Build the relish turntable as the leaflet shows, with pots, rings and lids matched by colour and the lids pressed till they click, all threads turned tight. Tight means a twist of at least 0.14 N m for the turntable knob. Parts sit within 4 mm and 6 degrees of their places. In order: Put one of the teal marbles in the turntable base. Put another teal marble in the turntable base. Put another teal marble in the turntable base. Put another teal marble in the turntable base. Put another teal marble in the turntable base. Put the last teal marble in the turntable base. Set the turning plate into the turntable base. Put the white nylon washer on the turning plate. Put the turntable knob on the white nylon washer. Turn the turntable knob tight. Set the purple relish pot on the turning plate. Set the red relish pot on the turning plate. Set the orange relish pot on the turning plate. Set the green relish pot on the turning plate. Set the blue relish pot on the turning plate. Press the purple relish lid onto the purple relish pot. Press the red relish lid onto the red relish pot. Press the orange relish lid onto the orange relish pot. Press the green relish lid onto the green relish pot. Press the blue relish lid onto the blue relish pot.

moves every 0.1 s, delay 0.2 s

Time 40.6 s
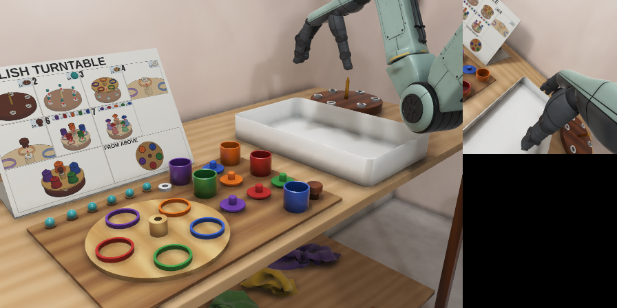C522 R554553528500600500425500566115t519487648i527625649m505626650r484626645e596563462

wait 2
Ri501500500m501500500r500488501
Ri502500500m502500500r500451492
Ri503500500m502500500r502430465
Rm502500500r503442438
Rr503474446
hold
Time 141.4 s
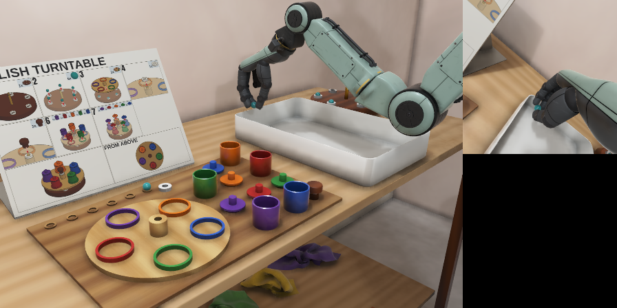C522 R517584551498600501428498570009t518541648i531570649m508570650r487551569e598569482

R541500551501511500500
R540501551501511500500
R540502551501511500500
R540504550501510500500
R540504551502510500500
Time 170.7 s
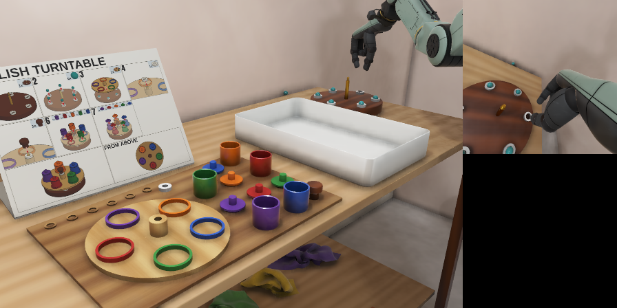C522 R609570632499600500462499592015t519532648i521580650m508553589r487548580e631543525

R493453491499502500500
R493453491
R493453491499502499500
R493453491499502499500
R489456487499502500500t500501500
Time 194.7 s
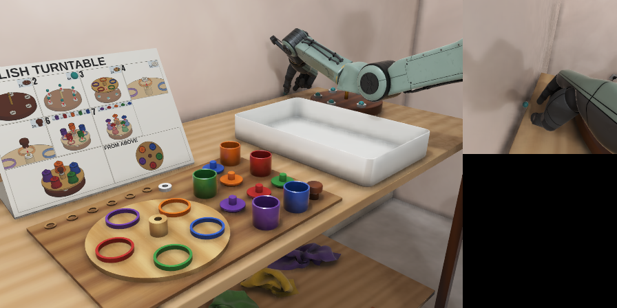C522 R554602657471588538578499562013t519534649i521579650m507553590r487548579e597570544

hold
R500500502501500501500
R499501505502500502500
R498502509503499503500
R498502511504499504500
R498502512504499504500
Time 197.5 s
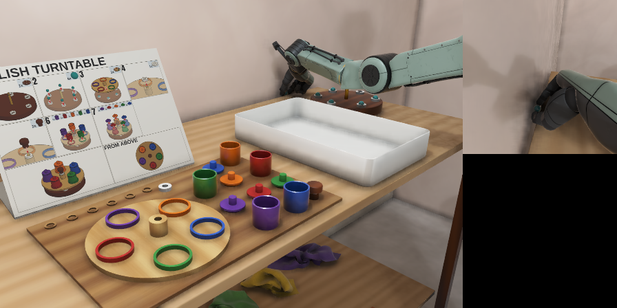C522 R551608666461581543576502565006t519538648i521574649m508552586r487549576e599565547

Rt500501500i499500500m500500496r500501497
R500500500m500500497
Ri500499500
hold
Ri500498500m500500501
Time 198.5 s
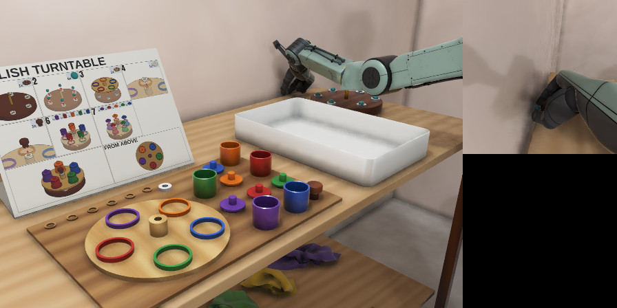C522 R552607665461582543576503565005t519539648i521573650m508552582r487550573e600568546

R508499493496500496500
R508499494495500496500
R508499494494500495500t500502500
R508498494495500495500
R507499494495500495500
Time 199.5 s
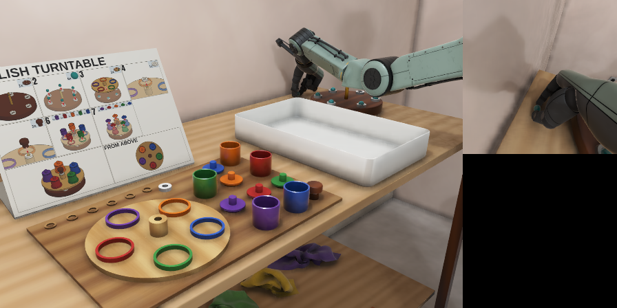C522 R561606657475593527576502565005t519539649i521573650m508552582r487550573e600567547

R507499495495500495500
R506499496496500496500
R504500497497500498500
R502501498498500499500
hold
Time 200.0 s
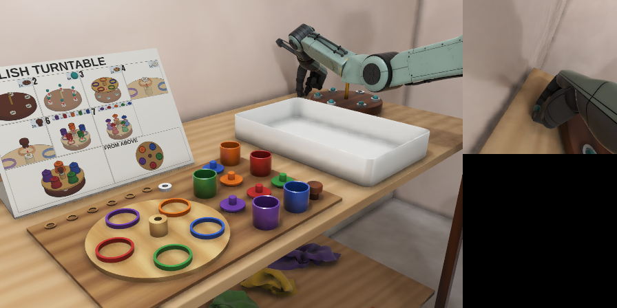C522 R565606654482596520576501565005t519539649i521573650m508552582r487550573e600564548

R500501500
hold
hold
R500499500
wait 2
R500498500500498500500
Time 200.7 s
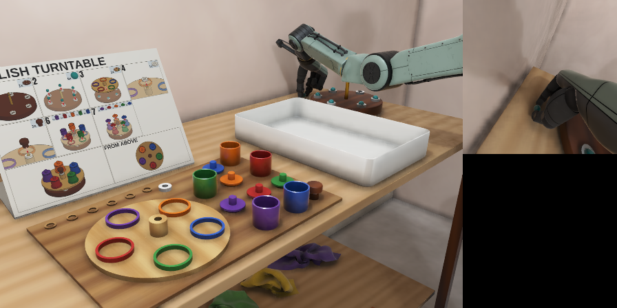C522 R565606654482597519576502564005t519539649i521573650m508552582r487550573e600564548

R500496500499495499500
R501497501498491498500
R501499501498487497500
R501500501498485497500
R500500502497484497500
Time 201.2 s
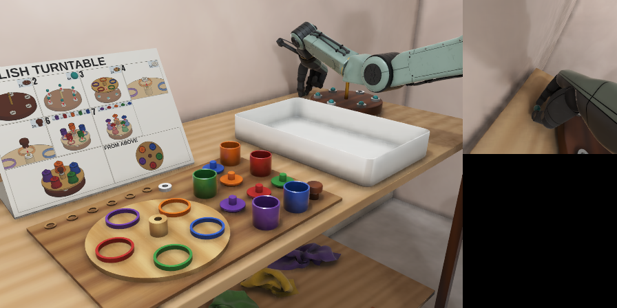C522 R565605654483598514567501574005t519539649i521573650m508552582r487550573e602566548

R500500501497484496500
R501499501498484496500
R501500501499484496500
R500500501499484496500
R499499501498484496500
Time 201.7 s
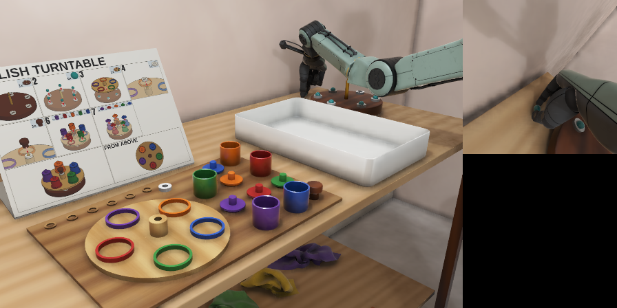C522 R566606655488599505541500591005t519539649i521573650m508552582r487550573e605569549

R500499501499485496500
R501500501499485496500
R500500501499484496500
R500499501500484497500
R500500500500486497500
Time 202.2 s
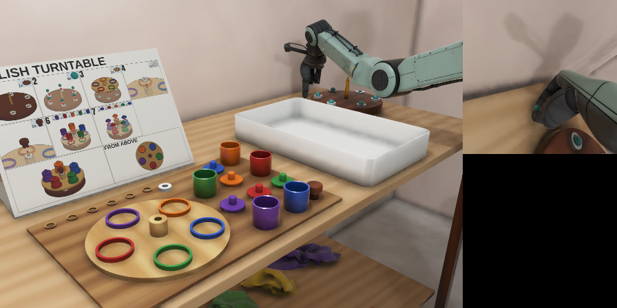C522 R566605655496600500512500599005t519539649i521573650m508552582r487550573e608569550

R500500500500490497500
R500500500500493498500
hold
hold
hold
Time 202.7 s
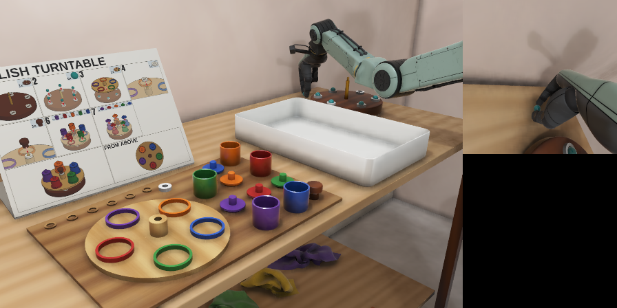C522 R566605655500600500494500600005t519539649i521573650m508552582r487550573e609570551

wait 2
Re501497499
R500500500e501494498
Re501493498
R500501500e501492498
Re501490498
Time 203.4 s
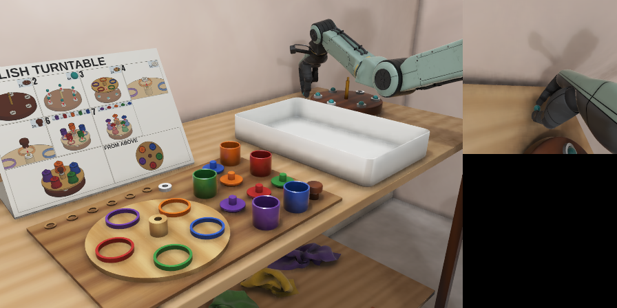C522 R566605655500600500495500600005t519539649i521573650m508552582r487550573e610568550

R500500500e501488497
Re502487497
Re502486497
R500501500e501486497
Re501486498
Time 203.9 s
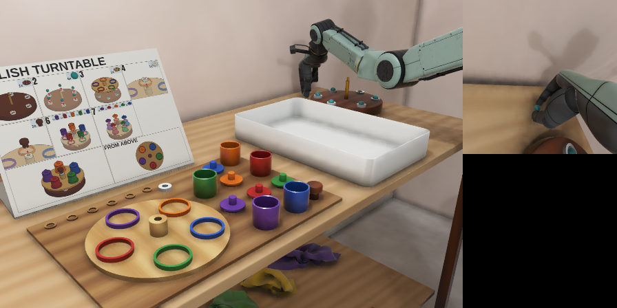C522 R566605655500600500495500600005t519539649i521573650m508552582r487550573e610561549

Re501486498
Re501485498
Re501484498
Re501483498
Re501482499
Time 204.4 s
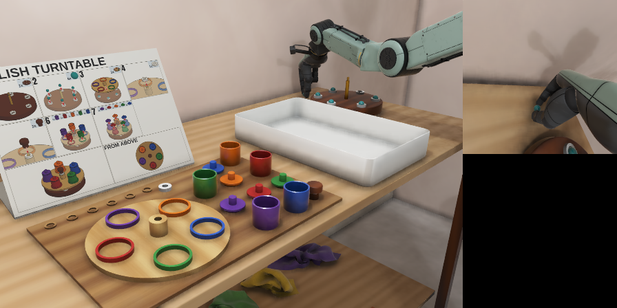C522 R566606655500600500495500600005t519539649i521573650m508552582r487550573e611552548

Re500482499
R500499500e500482500
Rt501503499i500498500e500481500
R500499500e500483500
Re500487500
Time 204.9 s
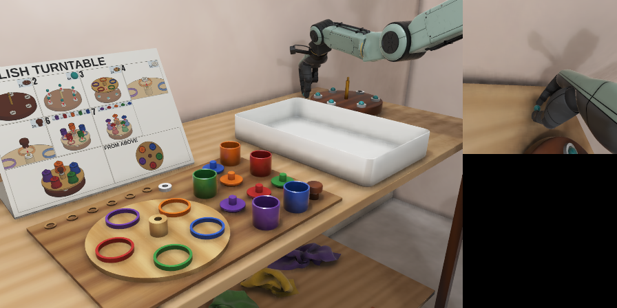C522 R566606655500600500495500600005t519539649i521573650m508552582r487550573e611543548

hold
Re500496500
hold
hold
Ri501496499
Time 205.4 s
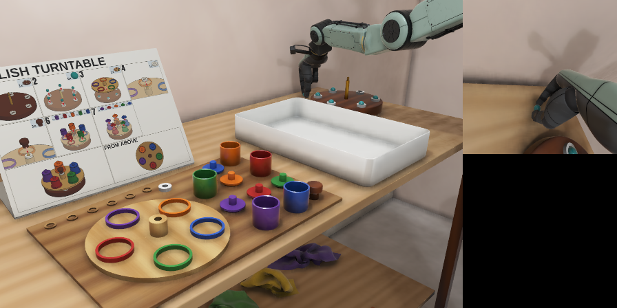C522 R566606655500600500495500600004t520540648i521574650m508552582r487550573e610537549

hold
hold
R503493499
R506487499
R514481498
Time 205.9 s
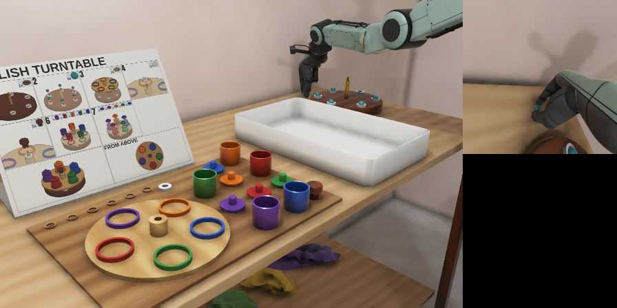C522 R566605655500600500495500600004t520540648i522573650m508552582r487550573e611538548

R522478497
R529478496
R532481495
R534485491500499500500
R534490488500498500500
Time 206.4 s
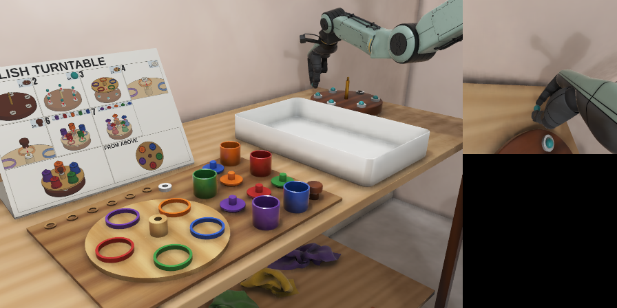C522 R578594654500600501495499600004t520540648i522573650m508552582r487550573e618549544

R534495485499497499500
R534498483499497499500
R534500481499497500500
R534501481499497500500
R534500481499497500500
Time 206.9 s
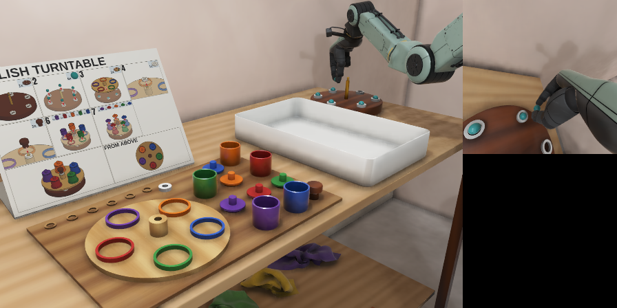C522 R596590646500600501490499600004t520540648i522573650m508552582r487550573e630562537

R531502482499497500500
R522509488
R511516494
R504515498
R501510500
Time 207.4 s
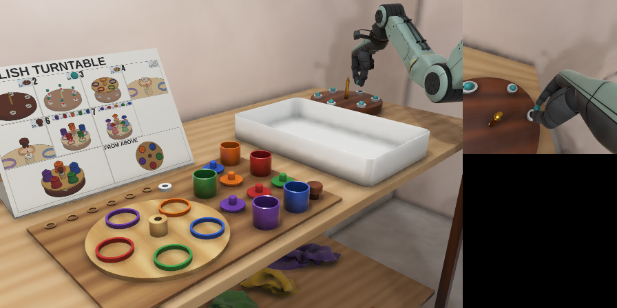C522 R612593638499600501486499599004t520540648i522573650m508552582r487550573e637569530

R500505500
hold
hold
Rt500502500i500498500
Rt500501500i500499500
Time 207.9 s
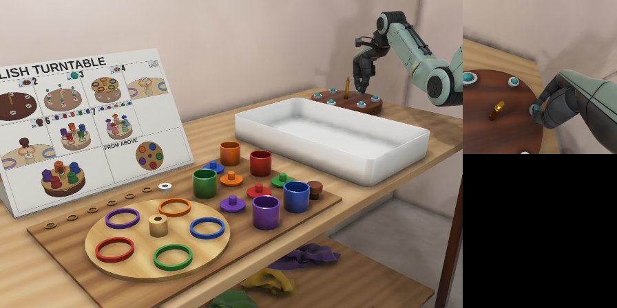C522 R612597637500600500486500599004t520540648i522573650m508552582r487550573e637570529

Rt500499500i500501500
hold
Rt500499500i500501500
Rt500499500i500501500
Rt500498500i499502500
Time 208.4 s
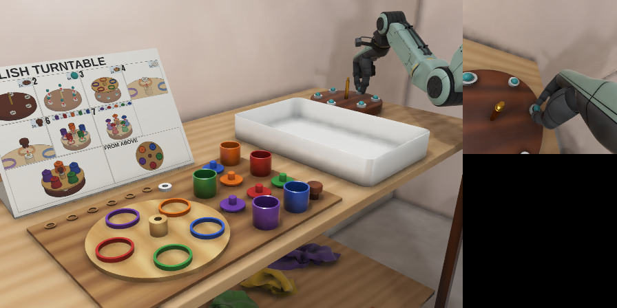C522 R612597637500600500486500599006t520538648i521574650m508552582r487550573e637570529

Ri499503500m500500501r500500501
Rt500498500m500500503r500499504
Rt500498500m500501504r500499505
R500499500m500500503r500499504
R500494500m500500503
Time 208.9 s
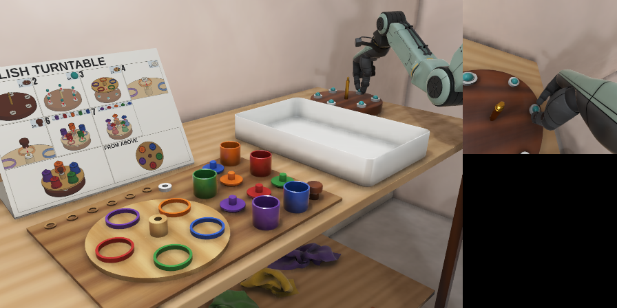C522 R612597637500600500486500599010t519536648i521578650m508553585r487549577e637570529

R500486500r500500501
R500475500m499500503r500500501
R500465500
R500461500
R500463500
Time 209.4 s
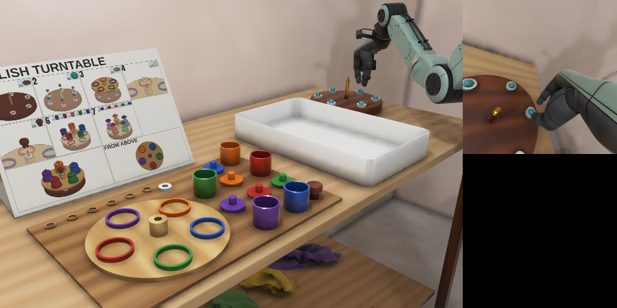C522 R612586637500600501486499599011t519535648i521578650m508552589r487548579e637567532

R500472500
R500483500
R500492500
R500497500
hold
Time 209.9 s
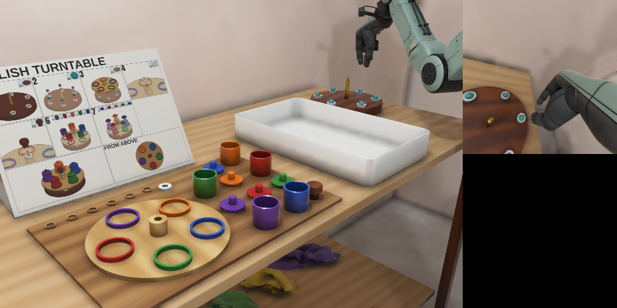C522 R612573637500600500486499599011t519535648i521578650m508552589r487548579e636563537

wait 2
Rt500498501i500503501m500500501
Rt500488502i500514502m500501513
Rt500473503i504530502m499513537
Rt500463500i508535500m498546554
Rt501469498i507527498m500567543
Rt500478496i506518496m502557520
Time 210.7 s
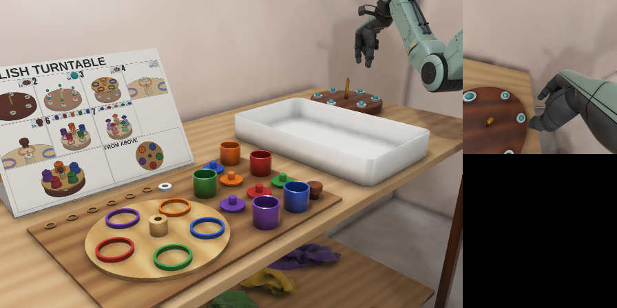C522 R612573637500600500486500599060t519509652i525608653m506567630r487548579e636563537

Rt500489497m502527501
Rm501510499
hold
Rt500505501i501500500m500497501
R496499495500499500500t500509501i501496500m500491500
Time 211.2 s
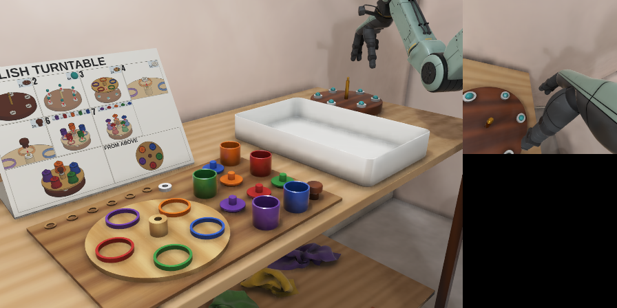C522 R612573637500600500486500599115t519487647i530623650m508624649r487548579e636563537

R490499488t500511501i500493500m500488500
R479499476500498500500t500511500i500492499m500489500
R468498465500496500500t500510500m500490500
R461497457500495499500t500510500i500494499m500490500
R457497453499495499500t500511500i500493500m500489500
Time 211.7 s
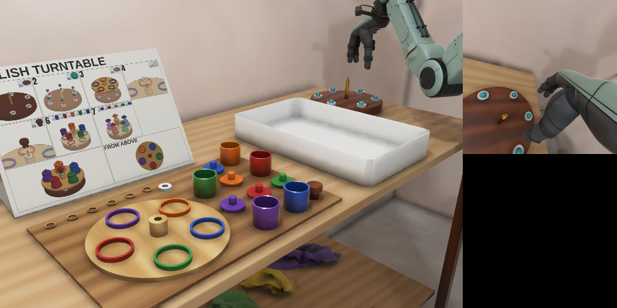C522 R603572627499600501482499598089t520503649i531612650m508609650r487548579e632567532

R456497451499495500500t500511500i500490500m500489500
R456497451499495500500t500511500i500490500m500489500
R456497451499495500500t500510500i500489500m500490500
R455497450499494500500t500507500i500490500m500495500
R455497451499494500500t500502500i500495500m500497500
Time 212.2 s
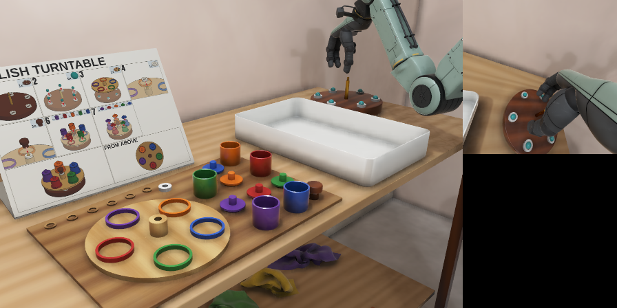C522 R580571600500600501473499596056t520519649i531598650m508592650r487548579e622574518

R456497451499495500500t500502500i500495500
R456497451498495500500t500501500i500499500
R456498451498495500500t500499500i500499500
R456497451499495500500t500501500i500499500
R456497451499495500500t500503500i500497500m500498500r500500498
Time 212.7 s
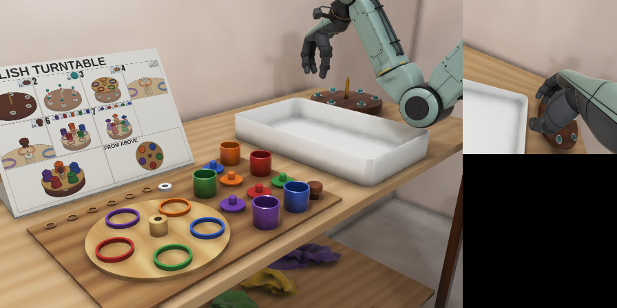C522 R555569573500600501464499593048t520523649i531591650m508589650r487548579e612576506

R456497451500494500500t500501500i500499500m501500500r500500501
R456498450500494500500i500499500r500500501
R458499449499495500500m500501500
R460501449499495501500
R463504447499495501500
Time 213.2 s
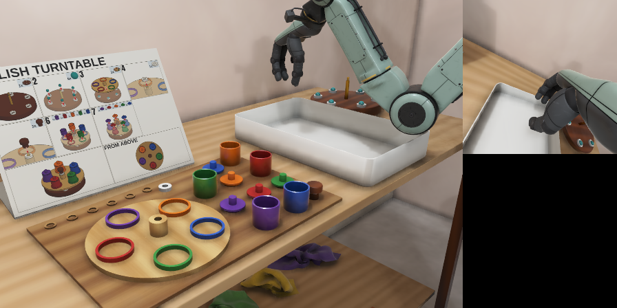C522 R532568545501600501455500589046t520524649i530589650m508589650r487548580e600574493

R465506445499495500500
R468508444500494500500
R470511443500494501500
R471512443499495501500
R472512443499495500500
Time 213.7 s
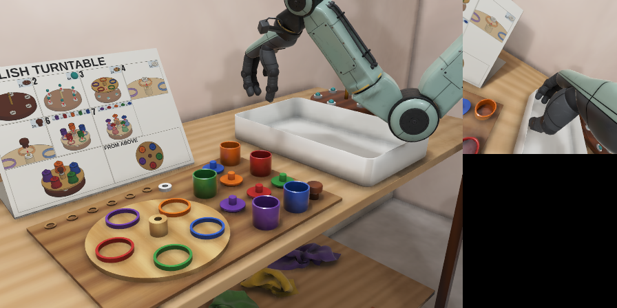C522 R513572514500600501446499584046t520523649i530589650m508589650r487548580e594574478

R471512443499495500500
R471511443499495501500
R471511443500495501500
R472512442500495500500
R471511443499495501500
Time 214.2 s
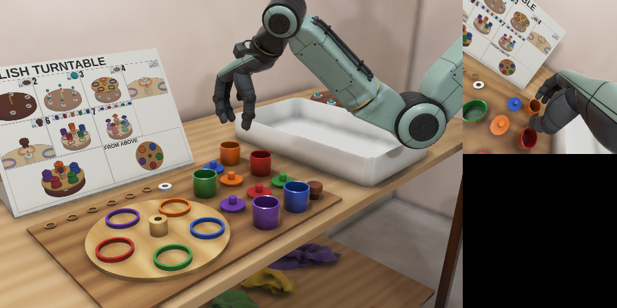C522 R497579482501600501439500579046t520523649i530589650m508589650r487548580e589571464

R471511443499495501500
R471511443499494501500
R471511443499494501500
R471511444499495501500
R472511445499495501500
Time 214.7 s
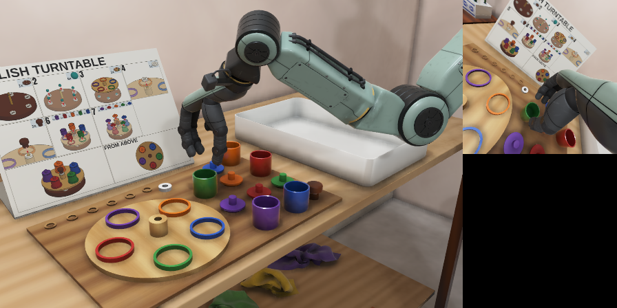C522 R481585449501600501431500573046t520523649i530589650m508589650r487548580e581562450

R474510449499495501500
R476509454500496501500
R480507463499497501500
R487504475499498501500
R493501487
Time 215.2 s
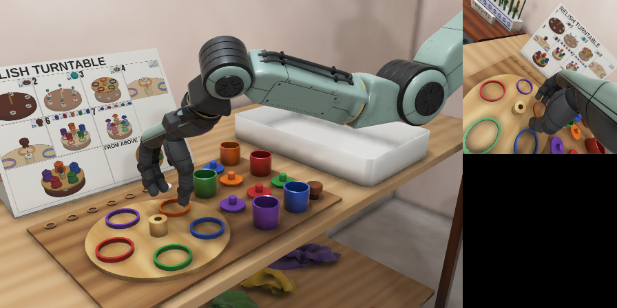C522 R468591422501600501426501567046t520523649i530589650m508589650r487548580e572547436

R496500496
R498500500499499501500
hold
hold
hold
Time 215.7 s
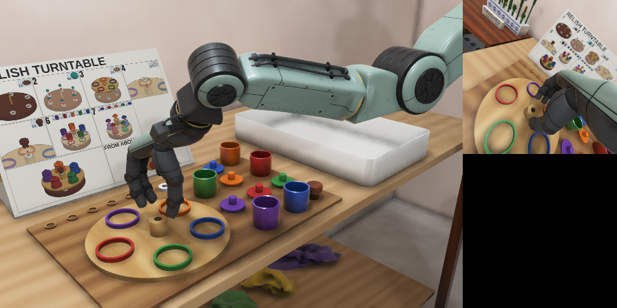C522 R466591418500600500425500566046t520523649i530589650m508589650r487548580e570543434

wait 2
R499503501
R499508502
R499513502
R499517501
R500516500
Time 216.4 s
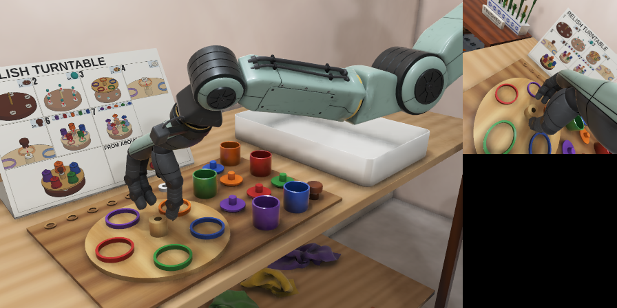C522 R465594419500600500425500566046t520523649i530589650m508589650r487548580e570544435

R500512500
R500508500
R500505500
R500503500
hold
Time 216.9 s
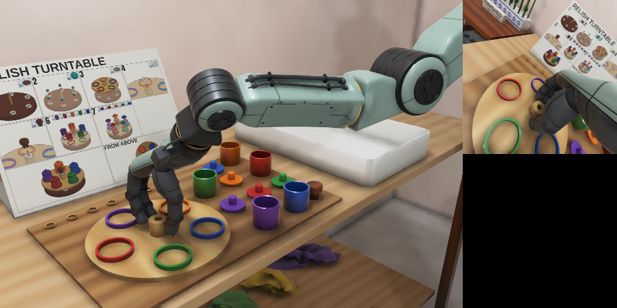C522 R465601419500600500425500566046t520523649i530589650m508589650r487548580e570544435

hold
Rt500502500i500498500m500499500
Rt500505500i500494500m500495500
Rt500509500i500491500m500492500
Rt500510500i500490500m500490500
Rt500511500i500490500m500489500
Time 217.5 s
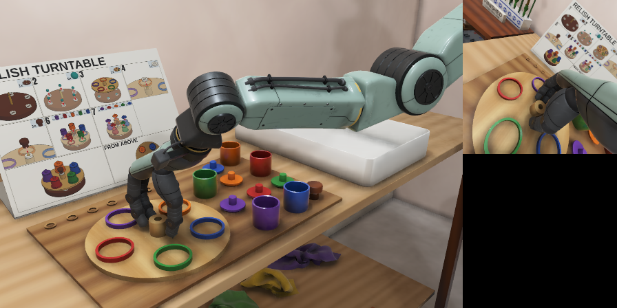C522 R465601419500600500425500566042t520525649i530586650m508587650r487548580e570544435

Rt500511500i500494500m500489500
Rt500504498i500497498m500500499r500500499
Rt501515495i499492497m500496497r500500497
Rt502522492i498488496m499492495r500500496
Rt502519494i498489497m500493497r500500496
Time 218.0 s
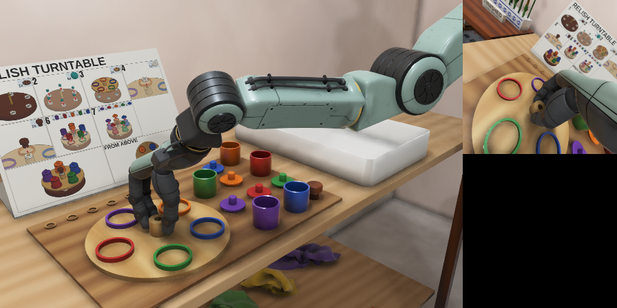C522 R465601419500600500425500566024t520534649i531577650m508577650r487548579e570544435

R500498500t502520494i498487497m500491497r500500496
R500496500r500500497
R500492500r500500497
R500487500t503520494r500501497
R500483500t503523493i498486496m499490496r500501497
